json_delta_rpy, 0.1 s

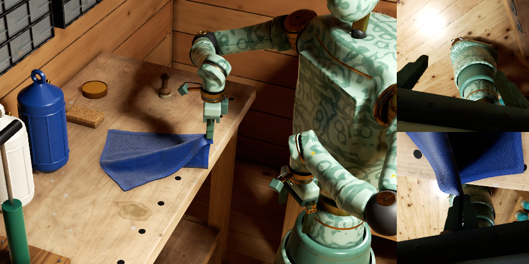R 377 -175 104, 1 1 -100, -42 -91 -1, 4. L 294 171 60, 0 0 -100, 0 -100 0, 110. Camera 1058 1177 1152, -35 -74 -57, -91 40 4

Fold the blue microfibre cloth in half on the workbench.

{"right": {"position": {"x": -8.2, "y": -13.9, "z": -10.2}, "grip": 0.01}}
